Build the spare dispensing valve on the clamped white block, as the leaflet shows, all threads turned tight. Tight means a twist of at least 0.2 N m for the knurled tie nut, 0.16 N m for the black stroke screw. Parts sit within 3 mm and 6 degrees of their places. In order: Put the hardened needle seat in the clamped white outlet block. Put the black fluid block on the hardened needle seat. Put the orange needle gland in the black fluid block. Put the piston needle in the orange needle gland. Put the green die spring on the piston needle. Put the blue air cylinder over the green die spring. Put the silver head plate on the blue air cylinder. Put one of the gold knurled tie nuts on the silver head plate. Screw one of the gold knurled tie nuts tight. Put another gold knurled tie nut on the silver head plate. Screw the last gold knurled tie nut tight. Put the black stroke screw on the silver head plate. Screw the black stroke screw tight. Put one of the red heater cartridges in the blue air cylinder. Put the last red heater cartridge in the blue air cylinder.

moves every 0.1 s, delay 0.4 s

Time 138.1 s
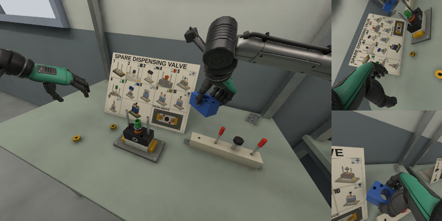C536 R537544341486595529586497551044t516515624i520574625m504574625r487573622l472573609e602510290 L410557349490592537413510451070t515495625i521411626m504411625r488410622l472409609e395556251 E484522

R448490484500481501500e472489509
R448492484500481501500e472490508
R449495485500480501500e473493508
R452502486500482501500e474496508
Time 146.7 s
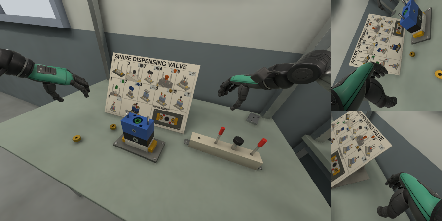C536 R569552353494598521469478592064t515507624i521586625m504587625r488587622l472589609e627538257 L410557349490592537413510451070t515495625i521411626m504411625r488410622l472409609e395556251 E484522

R552514518496488497500
R552514518496489497500
R552514517495489496500
R551514517495489496500
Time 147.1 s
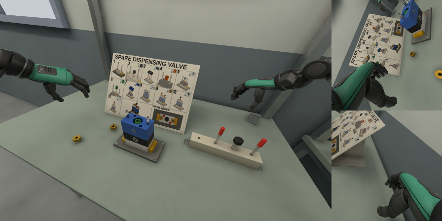C536 R590558360494599513453486587064t515507624i521586625m504587625r488587622l472589609e627539257 L410557349490592537413510451070t515495625i521411626m504411625r488410622l472409609e395556251 E484522

R549515517496489497500
R541520515497491498500
R532526511498493498500
R519526506499496498500
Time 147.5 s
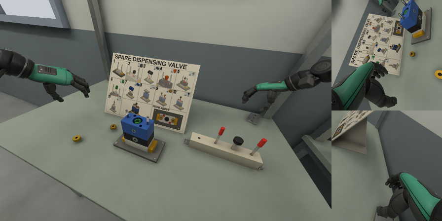C536 R612564367497600505439494579064t515507624i521586625m504587625r488587622l472589609e625534265 L410557349490592537413510451070t515495625i521411626m504411625r488410622l472409609e395556251 E484522

R509520502
R503511500
hold
R500500500
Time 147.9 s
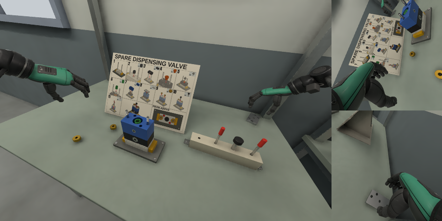C536 R627573372499600500429499571064t515507624i521586625m504587625r488587622l472589609e616528280 L410558349490592537413510451070t515495625i521411626m504411625r488410622l472409609e395556251 E484522

hold
hold
Rt500498500i501503500r500499500
Rt500493501i501508501m501505501r500487497l501494501
Rt500486500i502512501m502512501r501464482l503474499
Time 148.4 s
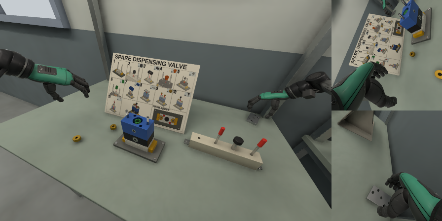C536 R628577373500600500429500570064t515507624i521586625m504587625r488587622l472589609e615530283 L410557349490592537413510451070t515495625i521411626m504411625r488410622l472409609e395556251 E484522

Rt500484499i502515499m502517500r502456458l507452479
Rt500489498i502511498m502514499r502472453l506459456
Rr501491467l502482458
Rl500499476
Rt500499500r500500495l500502491
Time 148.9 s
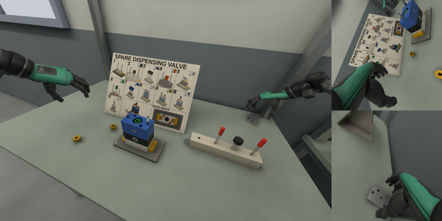C536 R629577373500600500429500571086t515496625i522598626m505596626r488558610l475569609e615530283 L410558349490592537413510451070t515495625i521411626m504411625r488410622l472409609e395556251 E484522

hold
Rt500503501i500499500
R500504500t500511502i500494501m500494500l500500499
R500511500t500513501i500489500m500488500
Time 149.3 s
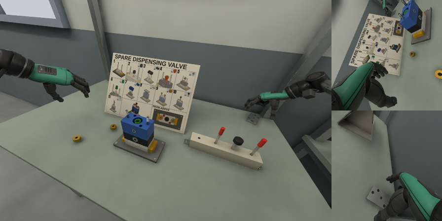C536 R629577373500600500429500571096t515488623i524605625m506606625r490540567l478538563e615530283 L410558349490592537413510451070t515495625i521411626m504411625r488410622l472409609e395556251 E484522

R500517501t500512500m500488500
R500521501t500509499i500495498m500488500
R500519501t500504500i500494499m500490500e498502503
R500515500t500504500i500495500m500495500
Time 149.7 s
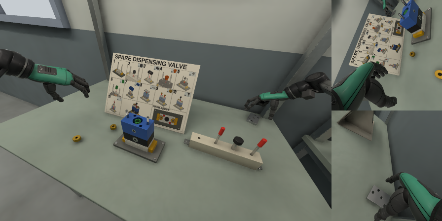C536 R629578373500600500429500571090t515495625i523597627m506602625r490540566l478539560e615530283 L410557349490592537413510451070t515495625i521411626m504411625r488410622l472409609e395556251 E484522

R500509500t500503500i500499500m500500499
Rt500509500i500499501m500499500r500500499l501500499
Rt500501500i500498500m500498500r500500501l501500500
Rt500504500i500496500m500496500r501500500l501500499
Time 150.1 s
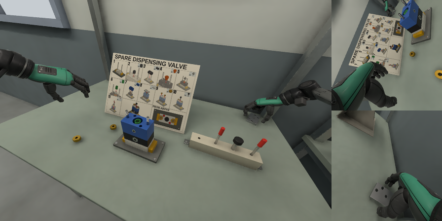C536 R628586373500600500429500570067t515506624i523588625m506587625r490540566l478539560e614532284 L410558349490592537413510451070t515495625i521411626m504411625r488410622l472409609e395556251 E484522

Rt500499500i500501500m500499500r500500501l501500500
Rt500504500i500497500m500495500l500501500
Rt500504500i500496500m500495500l500500501
Ri500496500m500495500
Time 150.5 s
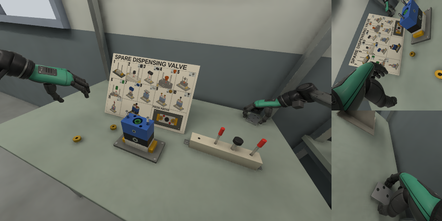C536 R628588374500600500429500570060t515511624i523586626m506586625r490540566l479539560e614532284 L410558349490592537413510451070t515495625i521411626m504411625r488410622l472409609e395556251 E484522

Rt500504500i500495500m500495500
Ri500495500m500495500
Rt500499500i500495500m500501500l500500499
Ri500495500m500501500
Rt500508499i500497499m500496499r500500499
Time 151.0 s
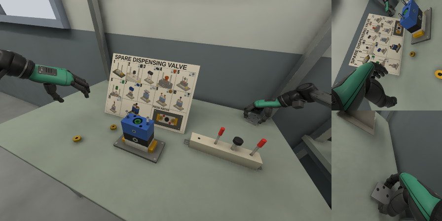C536 R628588374500600500429500570051t515515624i523582626m506580625r490540566l479539560e614532284 L410558349490592537413510451070t515495625i521411626m504411625r488410622l472409609e395556251 E484522

Rt501522496i499492498m500489497r500500497l501500498
Rt502532492i499487497m499485496l501500497
Rt503532491i499485497m499485496r500500497
Rt503532491i499484497m499484496r500500497l501500497
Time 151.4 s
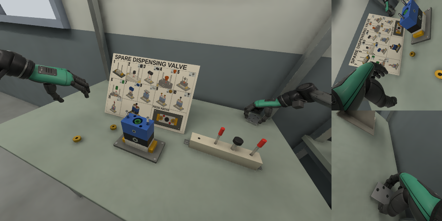C536 R628588374500600500429500570049t515514625i524577626m506579625r490540566l479539560e614532284 L410558349490592537413510451070t515495625i521411626m504411625r488410622l472409609e395556251 E484522

Rm500484496r500500497
Rr500500497l500501498
Rr500501497l500500498
R500492499
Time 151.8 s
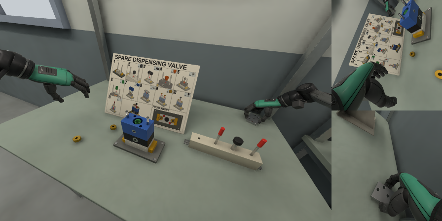C536 R628588373500600500429500571044t515518624i524577625m506577625r490540563l479539557e614532284 L410558349490592537413510451070t515495625i521411626m504411625r488410622l472409609e395556251 E484522

R498482499500501500500r500501498l500501498
R489472496500503500500
R474467491500506500500
R461469487500508500500r500501498l500501499
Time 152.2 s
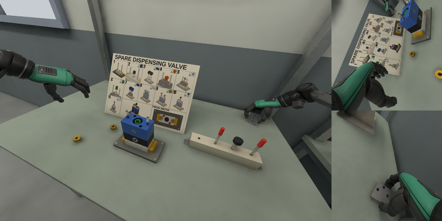C536 R628588373500600500429500571044t515518624i524577625m506577625r490540559l479539554e614532284 L410558349490592537413510451070t515495625i521411626m504411625r488410622l472409609e395556251 E484522

R453473484500510500500
R449477484500511500500
R448479483500512500500r499502499
R447480483500512500500
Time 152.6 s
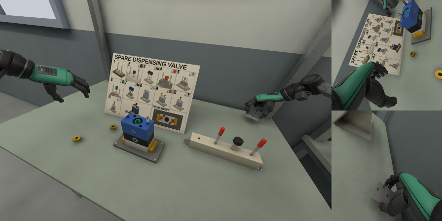C536 R621578371500600500433500575044t515518624i524577625m507577625r490541558l478541552e618530277 L410558349490592537413510451070t515495625i521411626m504411625r488410622l472409609e395556251 E484522

R448480483500511501500
R448480483499511501500
R448480483499511501500
R447480483500511500500
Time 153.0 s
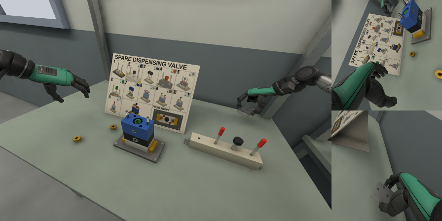C536 R601569364501600500446500584044t515518624i524577625m507577625r490543556l478541551e625534265 L410558349490592537413510451070t515495625i521411626m504411625r488410622l472409609e395556251 E484522

R448480483500512500500
R448480483499512501500
R448481484499511501500
R448483484500511500500e487478523 Le500501500
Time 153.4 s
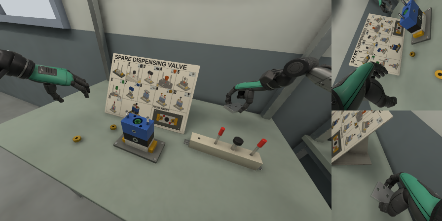C536 R579561357500600500460500592044t515518624i524577625m507577625r490543556l478541551e625535263 L410558349490592537413510451070t515495625i521411626m504411625r488410622l472409609e395556251 E484522

R447484483500512500500e484473525
R447483483500512500500e479468527
R447486482499512501500
R447487482500512501500
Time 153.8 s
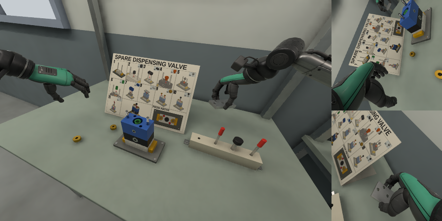C536 R558553351500600500476500597044t515518624i524577625m507577625r490543556l478541551e623530269 L410558349490592537413510451070t515495625i521411626m504411625r488410622l472409609e395556251 E484522

R446489483500512500500
R445490483500512500500e456465528
R445491483500512500500e452465524
R446492482500512501500e448469521
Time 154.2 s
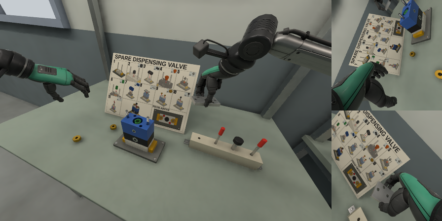C536 R536546343499600500493500600044t515518624i524577625m507577625r490543556l478541551e614518280 L410558349490592537413510451070t515495625i521411626m504411625r488410622l472409609e395556251 E484522

R446493482500512501500e444473518
R446494482500512500500e440476514
R446494482500511500500e439481510
R449498483500511501500e442486506
